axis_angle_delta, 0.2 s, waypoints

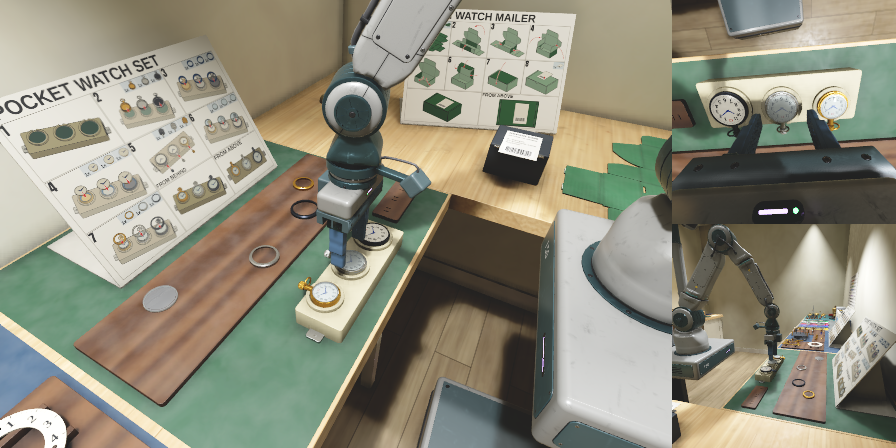R 450 70 77, 0 0 -100, 7 100 0, 58. Base. Camera 300 467 468, 31 -71 -64, -91 -41 2

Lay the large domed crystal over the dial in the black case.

position: 2.7 1.9 1.1; rotation: 0.06 0.99 0.08 0.1; gripper: 5.9
base: 0.0 0.0 0.0
